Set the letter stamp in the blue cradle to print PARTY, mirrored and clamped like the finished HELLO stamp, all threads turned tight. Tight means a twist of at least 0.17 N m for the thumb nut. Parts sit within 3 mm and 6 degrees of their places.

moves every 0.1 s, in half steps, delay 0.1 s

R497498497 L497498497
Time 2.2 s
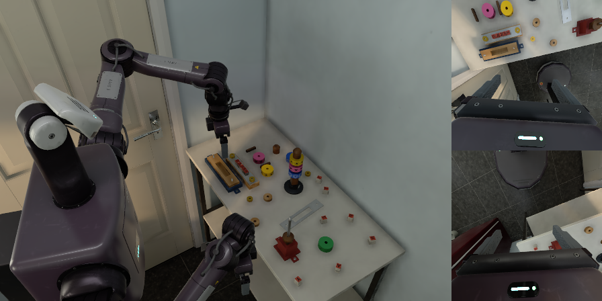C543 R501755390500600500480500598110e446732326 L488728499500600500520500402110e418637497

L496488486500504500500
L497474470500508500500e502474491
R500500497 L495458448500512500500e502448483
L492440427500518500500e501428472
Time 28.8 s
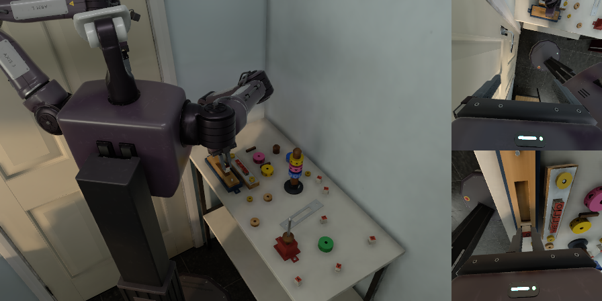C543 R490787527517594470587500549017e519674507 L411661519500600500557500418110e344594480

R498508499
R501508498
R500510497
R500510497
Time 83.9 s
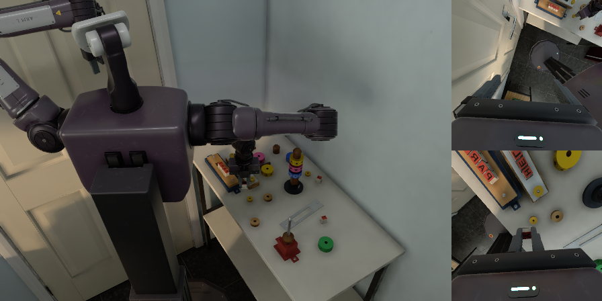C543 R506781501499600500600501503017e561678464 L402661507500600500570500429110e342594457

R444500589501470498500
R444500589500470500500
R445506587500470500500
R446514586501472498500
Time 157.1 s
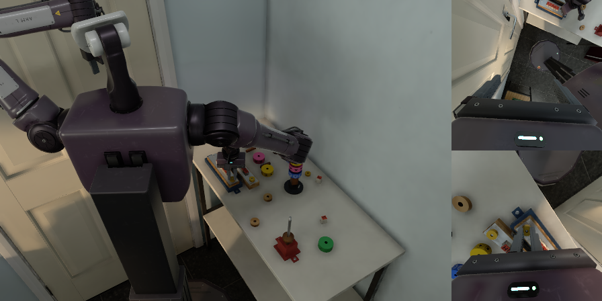C543 R495792518500600500400500507013e547704467 L401661507500600500570500429110e342594457

hold
R500514497
R500516497500506500500
R500516497500530500500
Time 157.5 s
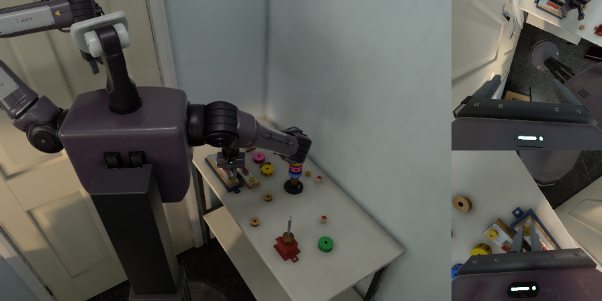C543 R495792518500600500400500507013e546704467 L401661507500600500570500429110e342594458

R500516497500556500500
R500516497500568500500
R500516497500570500500
R500516497500570500500e494510492
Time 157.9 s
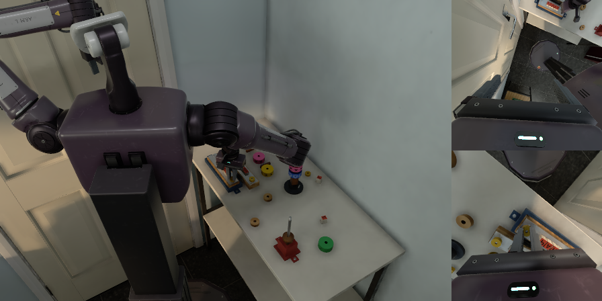C543 R495792518500600500408500540013e545706466 L401661507500600500570500429110e342594457

R501514498500566500500
R500508497500542500500
R501502496
R501494496
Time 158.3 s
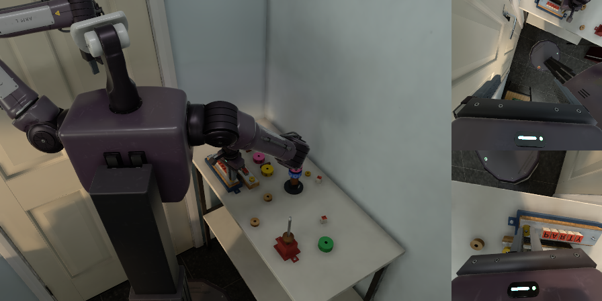C543 R495792518500600500433500574013e544707465 L401661507500600500570500429110e342594458

R501488496
hold
R500494497
hold
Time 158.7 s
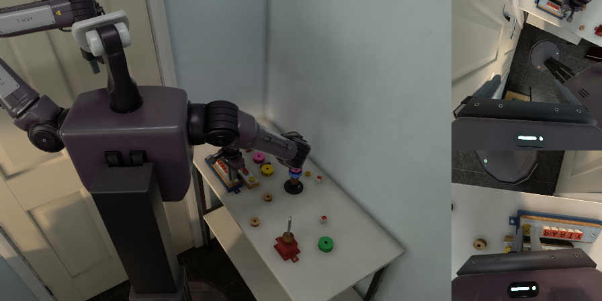C543 R496791518500600500434500575013e545707465 L402661507500600500570500429110e342594457

hold
R498494499500486500532
R501486498500468500500
R513482498500458500500
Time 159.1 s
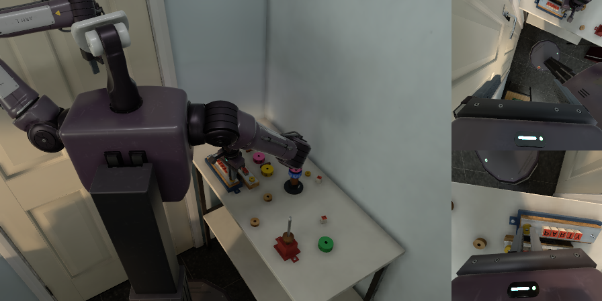C543 R495790518500600500431500572013e545706465 L402661507500600500570500429110e342594457

R529482494500456500500
R559490490500468500500
R581496489502482501500
R575498491502490501500
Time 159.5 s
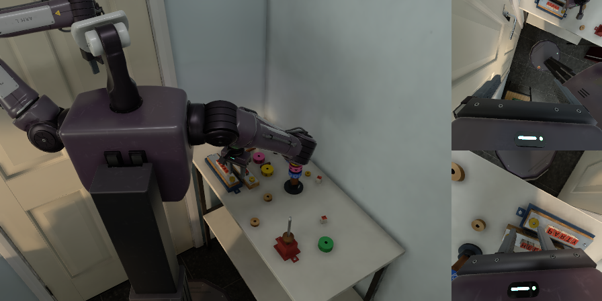C543 R503787517500600500413500549045e550701463 L401661507500600500570500429110e342594457

R553498494501494498500
R525498495
hold
R497498497500500500500
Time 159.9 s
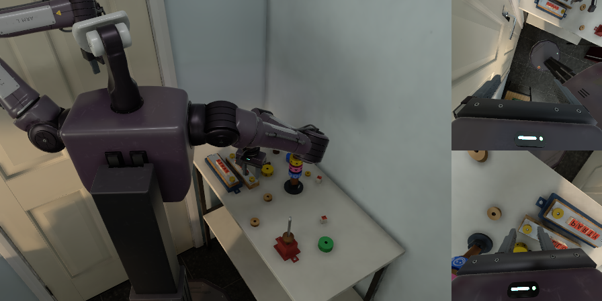C543 R515787516500600501410500544045e556694458 L402661507500600500570500429110e342594457

hold
hold
B507499500
B519498499
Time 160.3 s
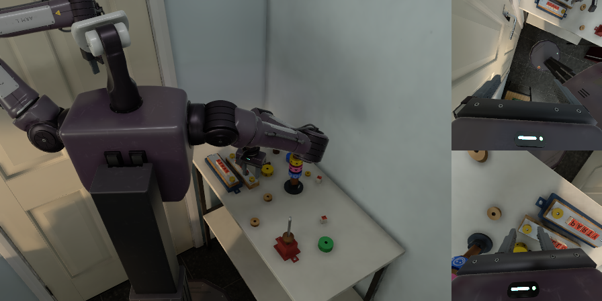C543 R515787516500600500410500544045e556694458 L402661507500600500570500429110e342594457

B531497499
R499504510 B537496499
B538496499
B531497499
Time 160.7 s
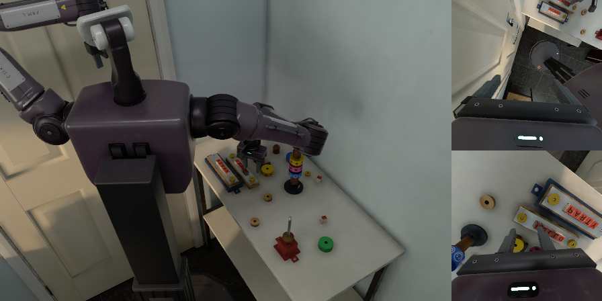C543 R516787526500600501410500544045e557694470 L403660518500600500570500429110e343594469

B519498500
hold
hold
hold
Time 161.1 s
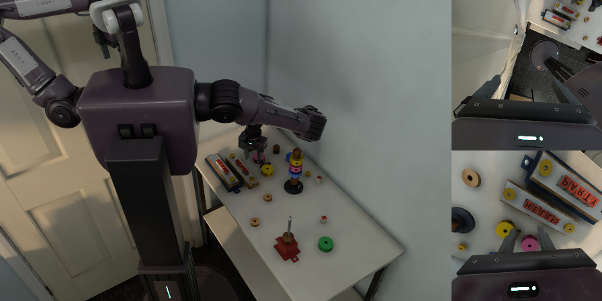C543 R518788538500600500410500545045e559694478 L405661530500600499570500429110e344594478

hold
hold
hold
hold
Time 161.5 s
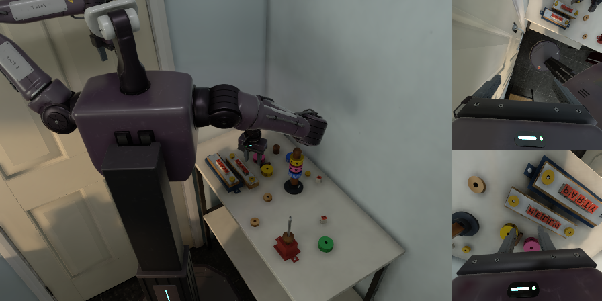C543 R518787535500600501410500544045e558694478 L404660527500600500570500429110e344594478

hold
hold
R498496493
R498496499500496500500 L497500497
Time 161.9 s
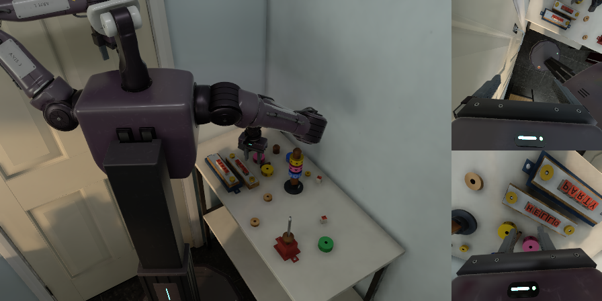C543 R518787536500600500410500545045e559694478 L404661528500600500570500429110e344594478

R499496502500486500500
R500494503500472500500
R505494504500454500500
R518496510500442500500
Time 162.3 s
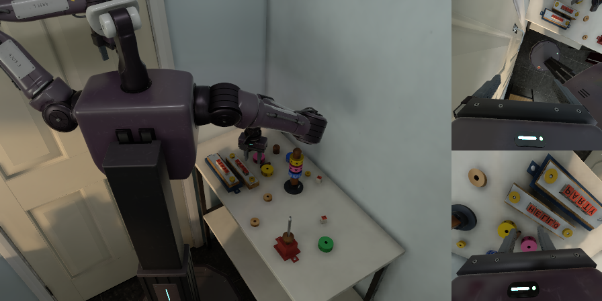C543 R518786536500600500406500534045e559694478 L404661528500600499570500429110e344594478

R547498528500438500500
R574498543500438500500
R586498554500444500500
R591500553501450498500
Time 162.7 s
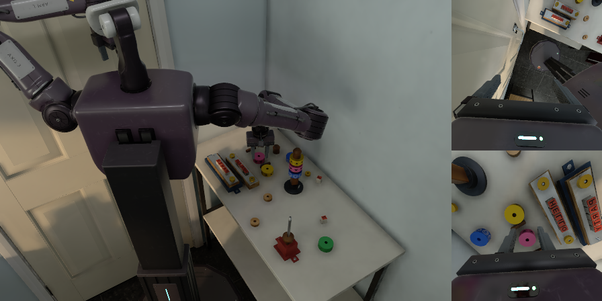C543 R528786542499600500401499489045e560691481 L404661528500600500570500429110e344594478

R597500545501454498500
R599502523500456500500
R597504486500460500500
R592508453501468498500
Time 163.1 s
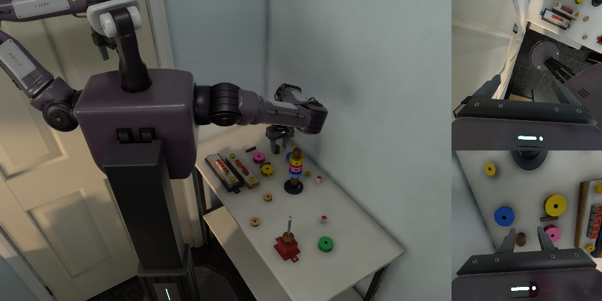C543 R549787552499600499411499455045e560689484 L404661528500600499570500429110e344594478

R583510429501476498500
R571510422503482500500
R559512427501486498500
R547516440500490500500
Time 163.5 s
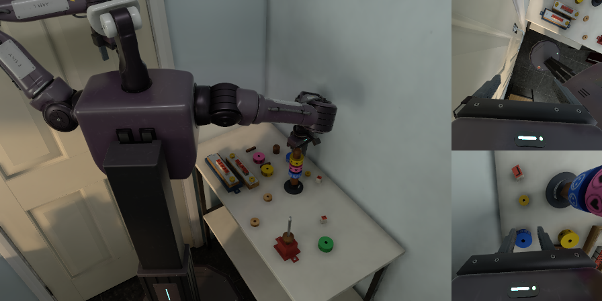C543 R570790537499600500423500437045e566678474 L405661528500600500570500429110e344594478

R526522464500494500500
R509524484
R500514494
hold
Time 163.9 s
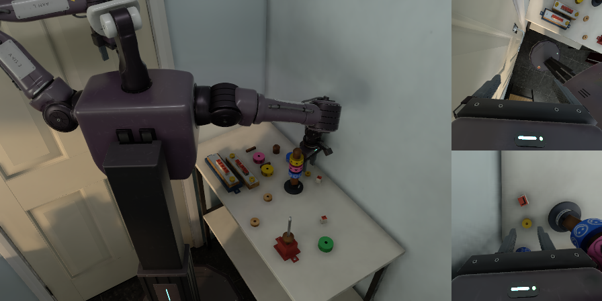C543 R575794530499600500425499434045e566678472 L404661528500600500570500429110e344594478

hold
hold
hold
R500510497
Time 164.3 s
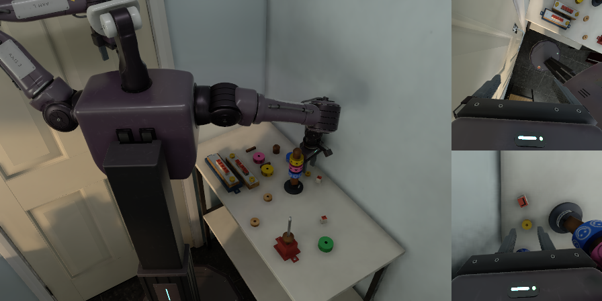C543 R575795530499600500425500434045e566679472 L404661528500600500570500429110e344594478

R500522494
R500528494
R501528496
R497524497
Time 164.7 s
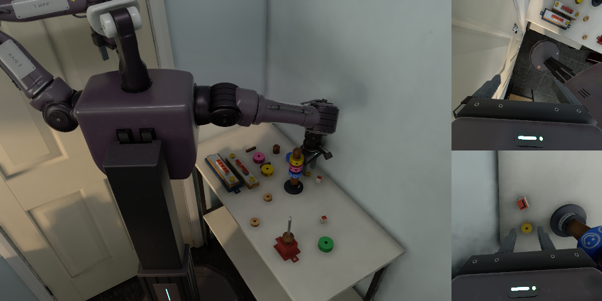C543 R576799530499600500425500434045e565681473 L404661528500600500570500429110e344594478

R497516497
hold
hold
R498498499500500500460
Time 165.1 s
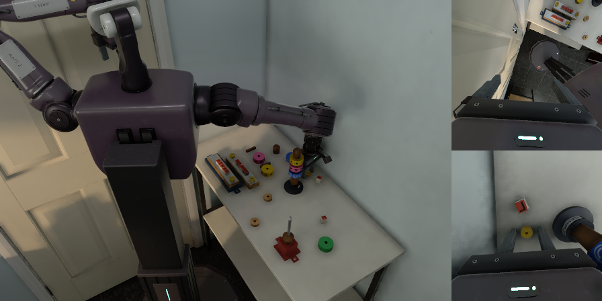C543 R576803529499600500425500434045e564684474 L404661528500600500570500429110e344594478

R498498499500500500460
R498498499500500500460
hold
hold
R497498497500500500469
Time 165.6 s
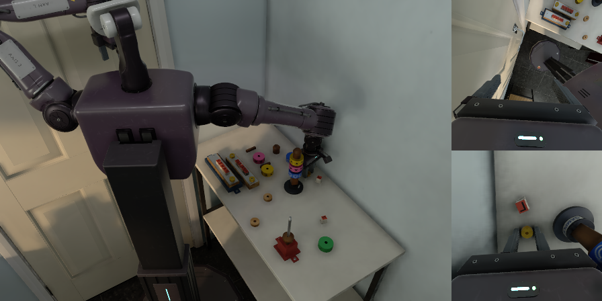C543 R576803530499600500425499434025e564685474 L404661528500600500570500429110e344594478

hold
hold
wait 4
R498476499
R496450499
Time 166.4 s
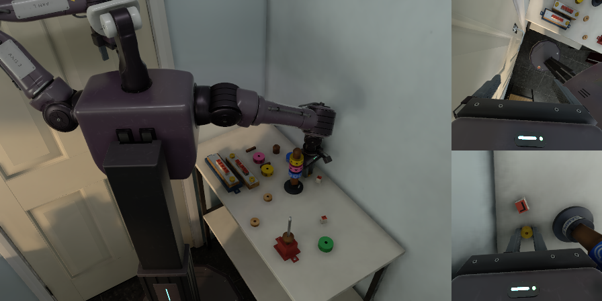C543 R575803529499600500425499434024e564685474 L404661528500600500570500429110e344594478

R488430508501492498500
R472424520500480500500
R449436543500464500500
R428458562500448500500
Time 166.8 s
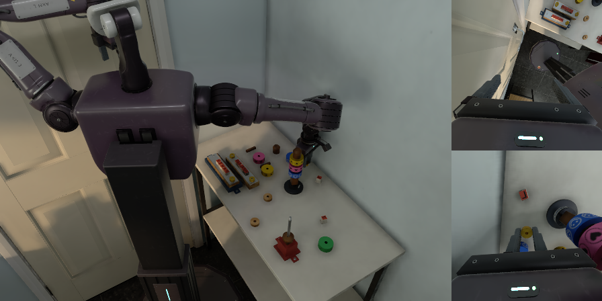C543 R570787535500600500436500423024e567676473 L404661528500600500570500429110e344594478

R416468572500440500500
R414468574500438500500
R414468571500438500500
R413468570500438500500e469526569
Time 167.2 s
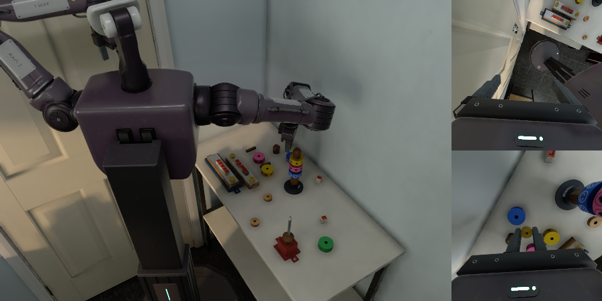C543 R554781549499600500472500404024e564682480 L404661528500600499570500429110e344594478

R408470563500438500500e465520570
R401472552500434500500e466506569
R393482531500432500500e472492563
R389490514500432500500e474488557
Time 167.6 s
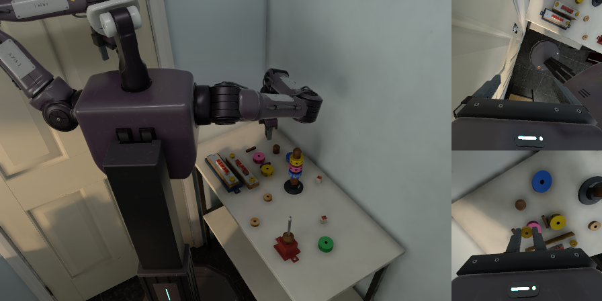C543 R533775562499600499522500402024e557686495 L404661528500600500570500429110e344594478

R385494501500432500500e472488553
R383496491500432500500e468490552
R384502486502432501500e462492552
R385508482502434501500e455502551
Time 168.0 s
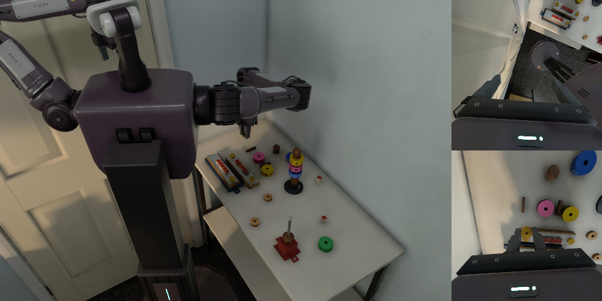C543 R507775563500600499569499427024e551683506 L404661528500600500570500429110e344594478

R389520475500438500500
R397534469500444500500
R411542465500452500500
R427544465500462500500
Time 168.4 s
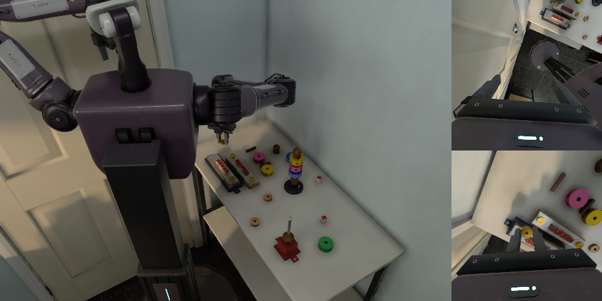C543 R484781557500600499594499466024e541686516 L404661528500600500570500429110e344594478

R454540476502476501500
R478532489502488501500
R492518493
hold
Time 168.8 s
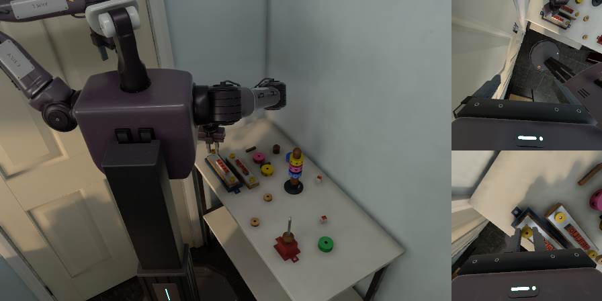C543 R475789553500600500598500481024e534691518 L404661528500600500570500429110e344594478

hold
R501498498500500500500
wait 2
R500500500
R500502500
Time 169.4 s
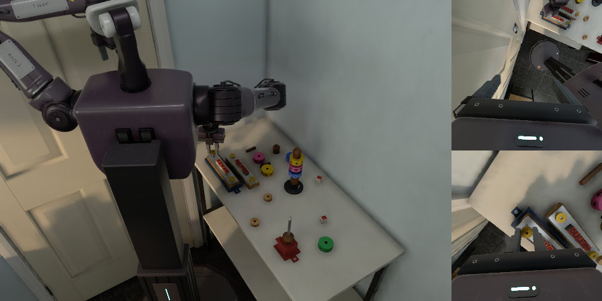C543 R475789553500600500598500481024e534691518 L404661528500600500570500429110e344594478

R501504498
R500506497
R500508497
R498510499
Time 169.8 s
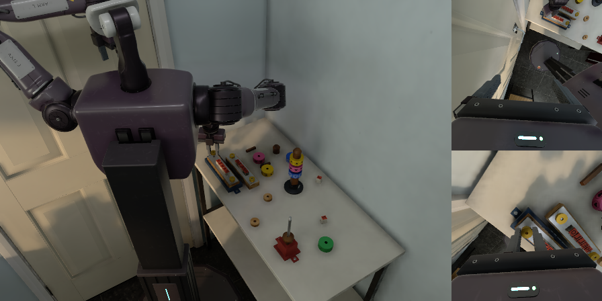C543 R475791553500600499598500481024e533692518 L404661528500600500570500429110e344594478

R498510499
R500508497
R501508498
R500510497
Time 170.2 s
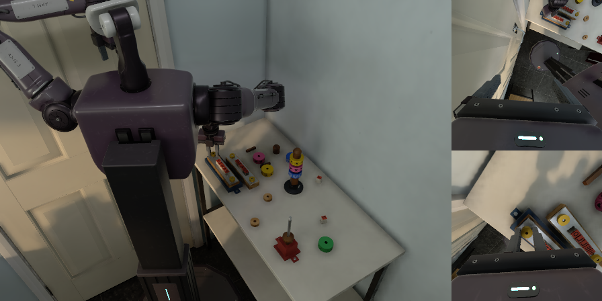C543 R475793553500600500598500481024e533692518 L404661528500600500570500429110e344594478

R500506497
hold
hold
R501500498500542500500
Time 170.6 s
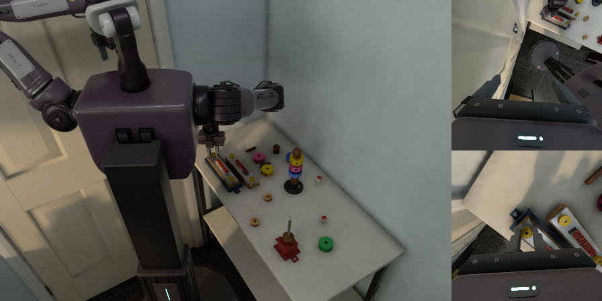C543 R475794553501600500598499481024e532693518 L404661528500600500570500429110e344594478

R501500498499584502500
R501500498500598503500
R501500498500598500500
R500500497500598500500
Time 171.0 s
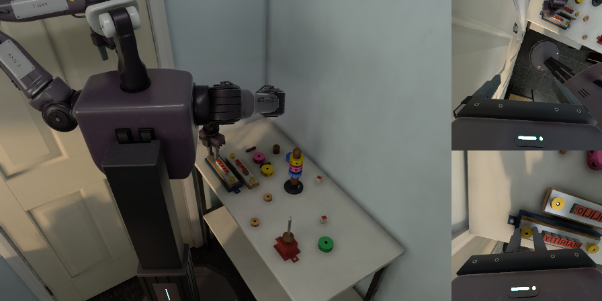C543 R475794553500600499571500430024e533696516 L404661528500600500570500429110e344594478

R500500497500600500500
R500500497500598500500e495516490
R500500497500598500500
R500500497500598500500
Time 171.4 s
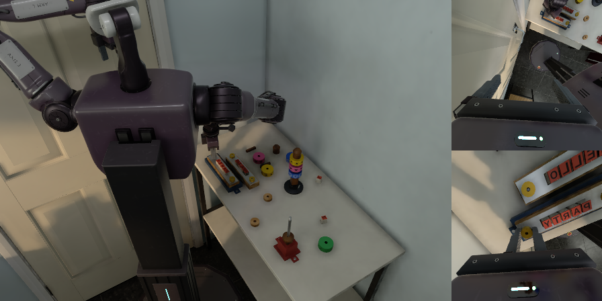C543 R475794553499600500504500400024e533701512 L404661528500600500570500429110e344594478

R500500497500598500500
R500500497500598500500
R500500497500598500500
R500500497500600500500
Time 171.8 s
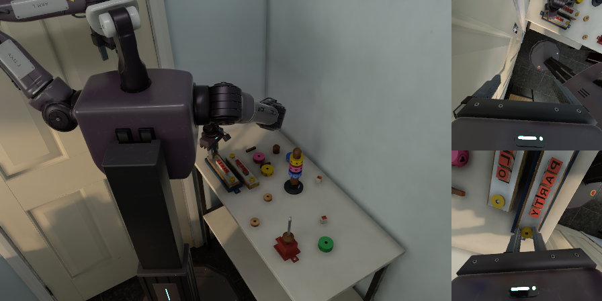C543 R475794554500600500434500425024e532705509 L404661528500600500570500429110e344594478

R500500497500598500500
R500500497500598500500
R500500497500598500500
R500500497500600500500e489514491
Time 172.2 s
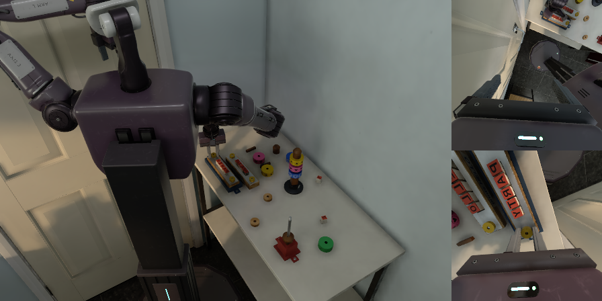C543 R475794554500600501401500490024e530710505 L404661528500600500570500429110e344594478

R500500497500600500500
R500500497500598500500
R500500497500590500511
R500500497500556500500
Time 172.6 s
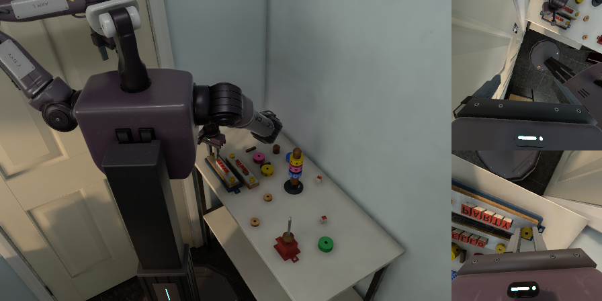C543 R475794554500600500420500560024e528713502 L404661528500600500570500429110e344594478

R500500497500520500500
hold
hold
hold
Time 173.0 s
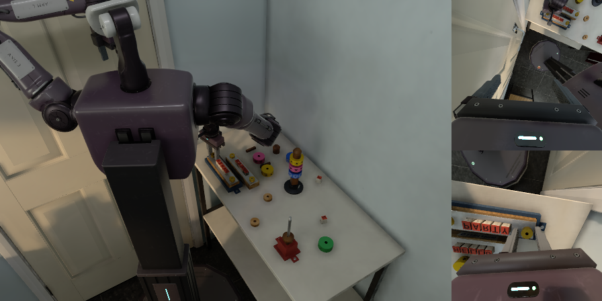C543 R475794553500600500432500573035e527715500 L404661528500600500570500429110e344594478

R498498499
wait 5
R501498498
hold
hold
hold
R501500498500454500500
R501500498500408500500
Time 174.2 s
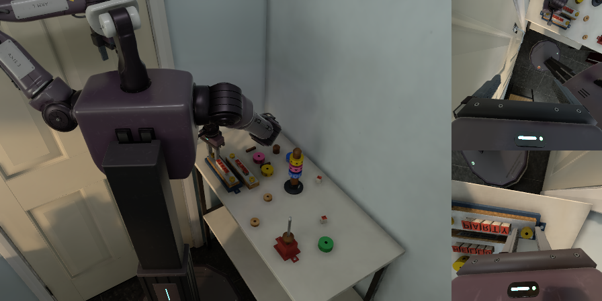C543 R475794553500600500431500573035e527715501 L404661528500600500570500429110e344594478

R501498498502392501500
R498498499502390501500
R498498499500392500500
R500498497500392500500
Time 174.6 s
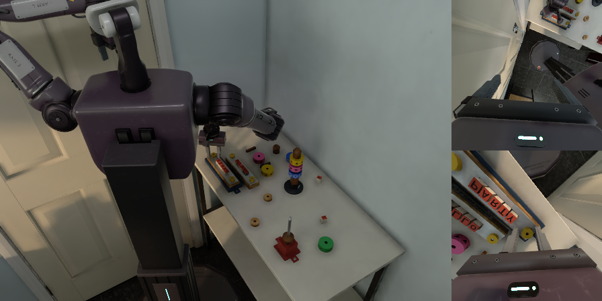C543 R476794554500600501400500505035e530711504 L404661528500600500570500429110e344594478

R500498497500392500500
R500498497500392500500e505474525
R500498497500390500500
R501498498500390500500
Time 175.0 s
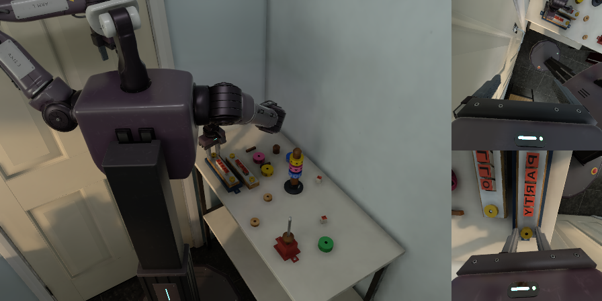C543 R475794553499600500429499430035e532706508 L404661528500600500570500429110e344594478

R500498500500392500500
R500498497500392500500
R500500497500392500500
R500500497502392501500
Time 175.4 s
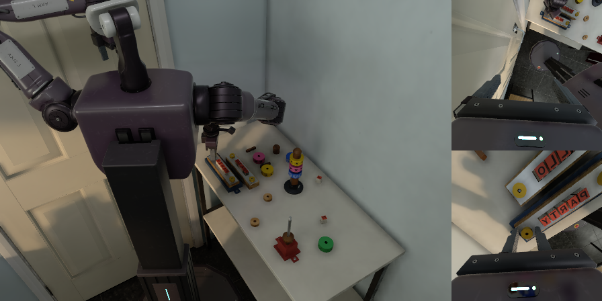C543 R476794553500600499504499400035e532701512 L404661528500600500570500429110e344594478

R498498499502392501500
R501498498501392498500
R500498497500390500500
R498498499500390500500e496472523
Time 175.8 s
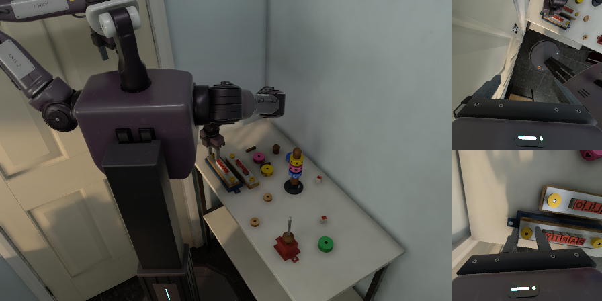C543 R476794553500600499583499444035e532695516 L404661528500600500570500429110e344594478

R500498500500392500500
R501498498500392500500
R500498497500392500500
R500498497500390500500
